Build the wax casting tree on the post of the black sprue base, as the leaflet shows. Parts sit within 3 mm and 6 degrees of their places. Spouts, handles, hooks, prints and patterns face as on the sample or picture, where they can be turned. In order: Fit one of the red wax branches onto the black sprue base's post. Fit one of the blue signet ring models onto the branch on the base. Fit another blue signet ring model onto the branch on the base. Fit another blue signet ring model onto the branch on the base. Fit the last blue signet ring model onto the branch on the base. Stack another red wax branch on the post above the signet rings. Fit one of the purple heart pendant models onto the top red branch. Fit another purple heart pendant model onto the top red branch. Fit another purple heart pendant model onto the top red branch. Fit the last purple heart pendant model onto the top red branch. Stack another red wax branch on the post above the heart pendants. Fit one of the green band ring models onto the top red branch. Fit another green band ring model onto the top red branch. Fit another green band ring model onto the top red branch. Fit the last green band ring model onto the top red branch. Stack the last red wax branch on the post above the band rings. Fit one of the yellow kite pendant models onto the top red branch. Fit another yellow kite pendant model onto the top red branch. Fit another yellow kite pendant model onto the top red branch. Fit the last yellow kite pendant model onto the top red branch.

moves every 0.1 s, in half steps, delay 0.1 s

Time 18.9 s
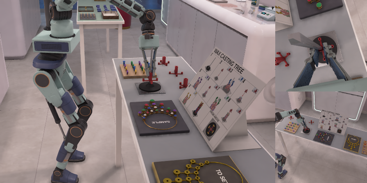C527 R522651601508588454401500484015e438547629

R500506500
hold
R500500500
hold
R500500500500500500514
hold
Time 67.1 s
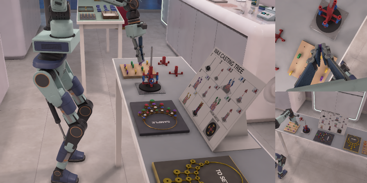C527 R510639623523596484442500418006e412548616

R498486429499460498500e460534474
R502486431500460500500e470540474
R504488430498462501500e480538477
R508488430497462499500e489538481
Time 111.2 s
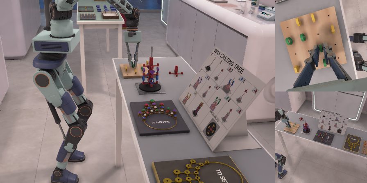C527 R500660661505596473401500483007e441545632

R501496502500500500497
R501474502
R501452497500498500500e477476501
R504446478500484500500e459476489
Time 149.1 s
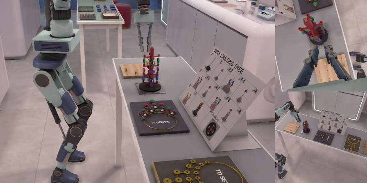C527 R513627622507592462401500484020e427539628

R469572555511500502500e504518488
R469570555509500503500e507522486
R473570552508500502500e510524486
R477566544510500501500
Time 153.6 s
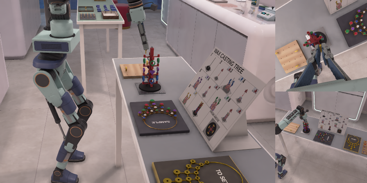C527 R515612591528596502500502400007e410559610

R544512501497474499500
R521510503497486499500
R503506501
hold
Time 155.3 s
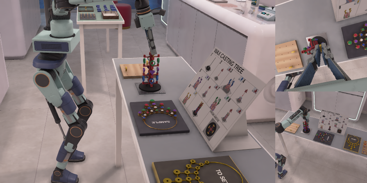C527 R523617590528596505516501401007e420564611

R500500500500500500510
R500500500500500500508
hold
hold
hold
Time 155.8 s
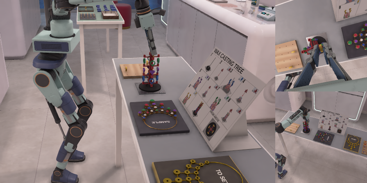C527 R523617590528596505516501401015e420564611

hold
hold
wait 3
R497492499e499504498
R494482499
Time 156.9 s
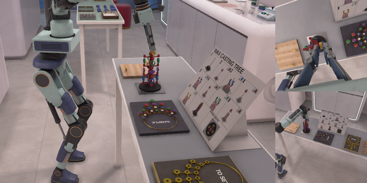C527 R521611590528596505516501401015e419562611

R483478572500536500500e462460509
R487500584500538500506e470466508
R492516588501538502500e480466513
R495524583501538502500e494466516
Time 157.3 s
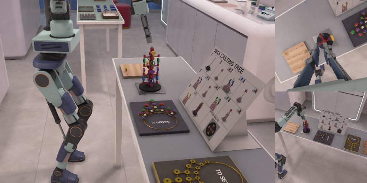C527 R517606607528596497488500401017e411551614

R497534582501538502500e505470518
R499540580502538499500e513472520
R502546578502538499500e522476522
R504550574503538501500e534478525
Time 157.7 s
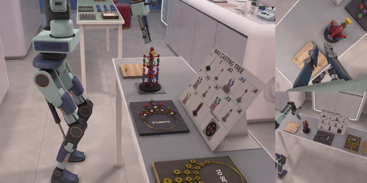C527 R517614625526596489460500408021e413544619

R506552573501540502500e544482526
R506554570500540500500e550486527
R506554570500538500500e553490529
R505554572502538499500e558494533
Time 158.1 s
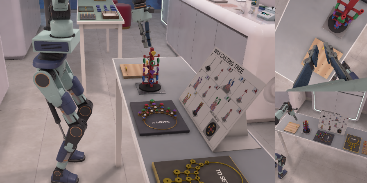C527 R518624638522596483438500421021e421541623

R506552573502540499500e562498535
R506548573500538500500e566504537
R504546574501538502500e567508539
R504546577503540501500e568512543
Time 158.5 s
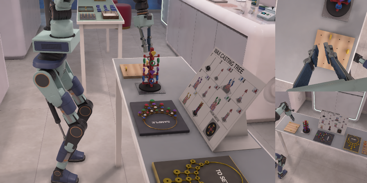C527 R520636656516596476417500445021e438541633

R504546577500538500500e566516545
R503546575500538500500e566522545
R503550568502538499500e562526542
R501554555502534499500e553530536
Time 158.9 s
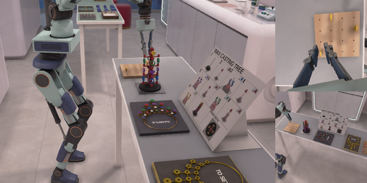C527 R521647673508596473404500471021e453546643

R502552525500520500500e536530517
R503546501
R501534490
R500524493502500499500
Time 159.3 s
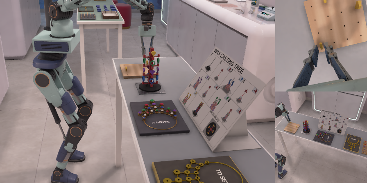C527 R521656677504596472401500484021e458550646

R501512497
hold
hold
hold
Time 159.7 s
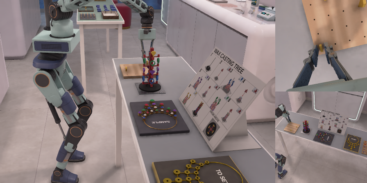C527 R521660676505596473401500484021e459552645

R500498500500500500487
hold
hold
hold
hold
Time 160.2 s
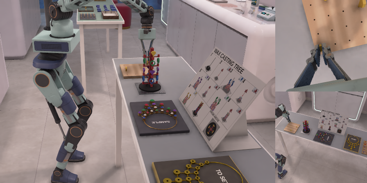C527 R521659676505596473401500484007e458552645

hold
R500488500
R500464500
R503442483e476474492
R510434457e466474482
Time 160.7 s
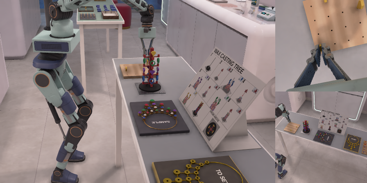C527 R521656676504596473401500484007e457550645

R514438431e462478475
R518442416e462482472
R516450409e465488473
R517452407e468492474
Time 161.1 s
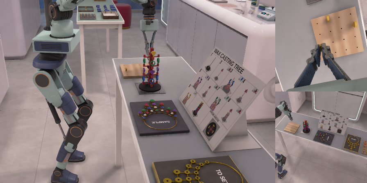C527 R524643663505596473401500484007e449545640

R515452408e470494477
R515448408e472494480
R516446412e477496484
R516444409e482498488
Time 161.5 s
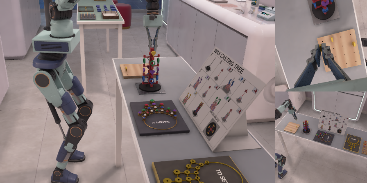C527 R527630641505596473401500484007e442543634

R517446411e487500492
R517446411e493504493
R515450411497500499500e499508491
R512458407e502512492
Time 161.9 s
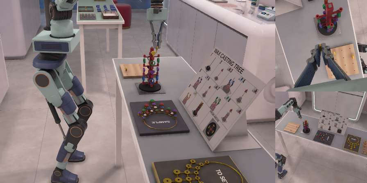C527 R530619623504596473401500484007e440544633

R506470409e501514490
R495490424
R493502447
R495506475
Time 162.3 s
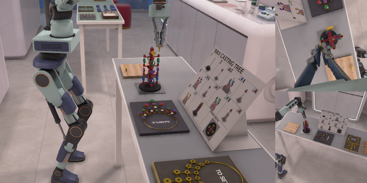C527 R531613605504596473401500484007e441547630

R499504496499500498500
hold
hold
R501504502498500501500
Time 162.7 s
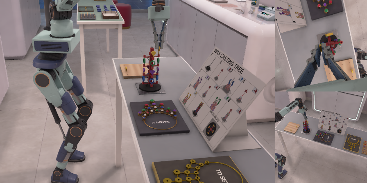C527 R530614601505596473401501484007e440547629

R501506502
R501506502
R500506500
R500510500
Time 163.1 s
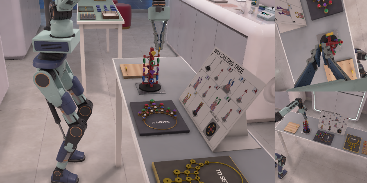C527 R531615602505596472401500484007e440547630

R500512500
R500510500
R500504500
hold
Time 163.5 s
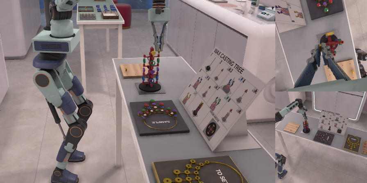C527 R531617602505596472401500484007e440548629

hold
R500500500500500500508
hold
hold
hold
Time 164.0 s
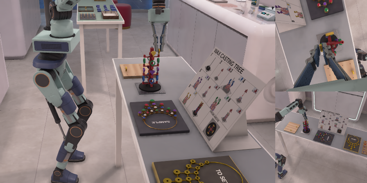C527 R531617602505596472401500484016e440548629

hold
hold
hold
hold
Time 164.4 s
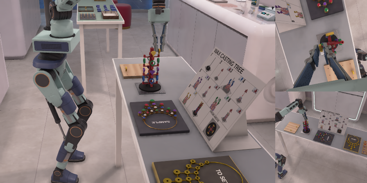C527 R531617602505596472401500484015e440548629

hold
hold
hold
hold
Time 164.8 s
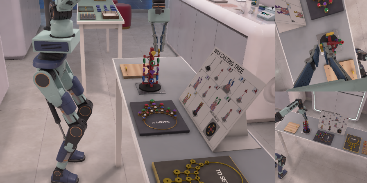C527 R531617602505596472401500484015e440548629

hold
hold
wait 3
R499492503
R499482506
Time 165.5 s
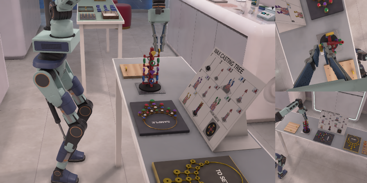C527 R531617602505596472401500484015e440548629

R499468510
R498464516
R492490539e491488504
R486524562e486490497
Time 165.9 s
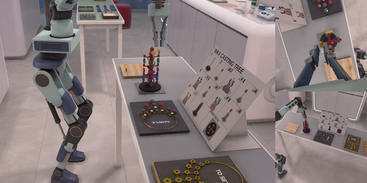C527 R530611605505596472401500484015e440545631

R482550570e486492497
R479562569500502500505e489494498
R475570563e491500494
R471572558
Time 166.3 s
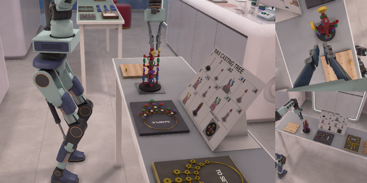C527 R526622620505596471401500484019e437543631

R469574557503500501500
R468572556e498506494
R467572558e504510495
R469572557e511512498
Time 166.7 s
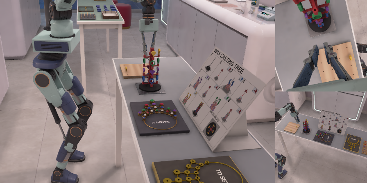C527 R519640634505596472401500484020e436544630

R476568550e516516499
R483564536e518520498
R492558513e516524494
R499548496
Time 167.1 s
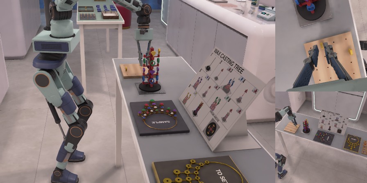C527 R515653641505596472401500484020e439547629

R501536490
R503522493
R502510496
hold
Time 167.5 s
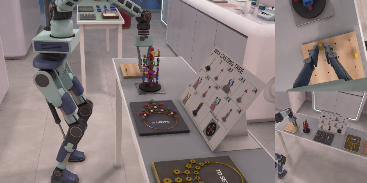C527 R515660640505596472401500484020e441551628

hold
hold
R500500500500500500488
hold
hold
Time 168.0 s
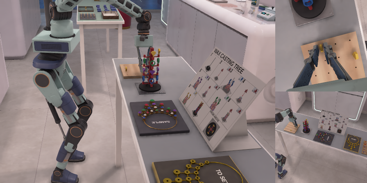C527 R515660640505596472401500484008e441551628

hold
R500486500500500500497
R500462500
R497438488e473472499
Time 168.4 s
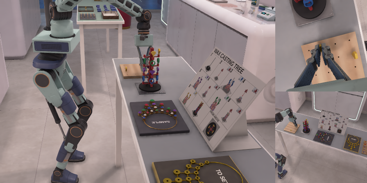C527 R515656640505596472401500484007e440549629

R490426468e459470494
R489422447e451468492
R486424437e448470491
R486428432e451474492
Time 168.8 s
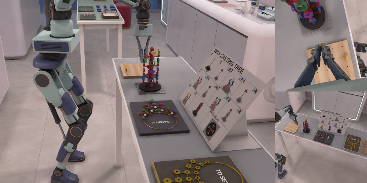C527 R513641632505596473401501484006e433543628

R485424428500500500500e451476495
R485422431e454478497
R484422434500500500500e461480500
R490426432e471486500
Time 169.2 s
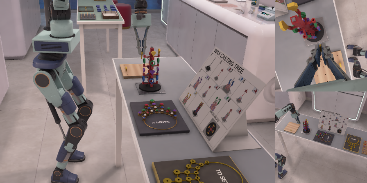C527 R509623615505596473401501484006e420537626

R501436430e486498497
R513458433
R525484444
R526500460
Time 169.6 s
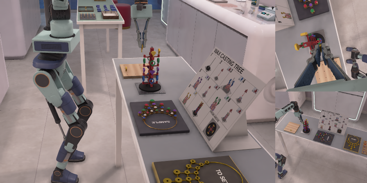C527 R511613601505596473401501484006e421539626

R515506483
R502506496499498498500
hold
hold
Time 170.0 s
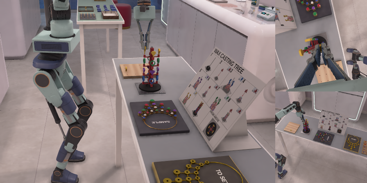C527 R513614599506596473401501483006e422540625

hold
R500502500
R500506500499500498500
R500508500
R499506498
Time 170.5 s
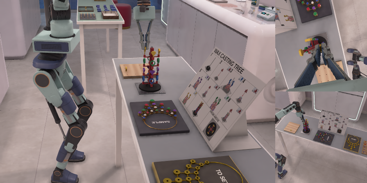C527 R513615599506596473401502483006e422540625

R500510500
R500512500
R501508502
hold
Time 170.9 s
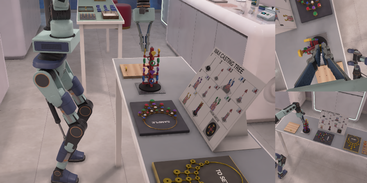C527 R513617598506596473401502483006e422540625

R500500500
hold
hold
R500500500500500500509
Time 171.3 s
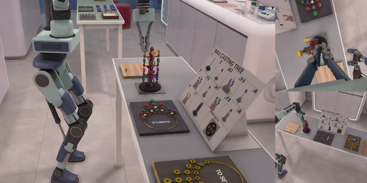C527 R513617599506596473401502483006e422540625

hold
hold
hold
hold
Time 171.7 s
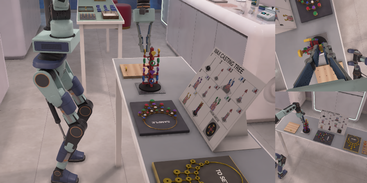C527 R513617598506596473401502483015e422540625

hold
hold
hold
hold
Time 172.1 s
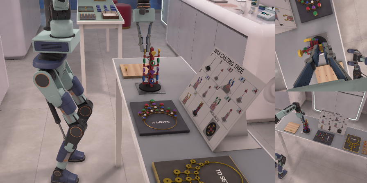C527 R513617599506596473401502483015e422540625

hold
hold
hold
hold
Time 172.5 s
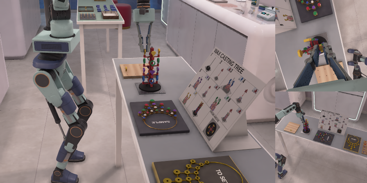C527 R513617599506596473401502483015e422540625

hold
R499492503
R499482506e498498501
R499468510e496492505
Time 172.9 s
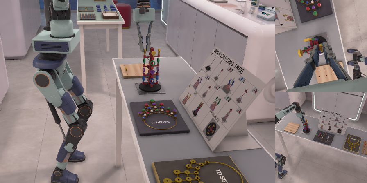C527 R513615599506596473401502483015e422540625

R495464518e494484509
R484490544e485478513
R470526571e478478510
R464552582e480480509
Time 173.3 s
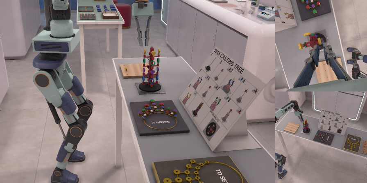C527 R511612606507596473401502483015e420537626

R464562582501500502505e487486506
R463570578e493492504
R462576576e499496503
R461574575501502502500e505500504
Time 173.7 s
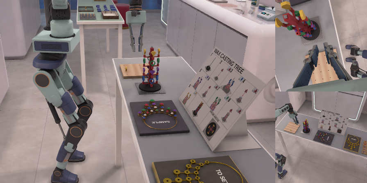C527 R503626623506596472401501483020e416533628

R461572575e513500505
R460572577e519502507
R462568576e525504505
R467568568e531512503
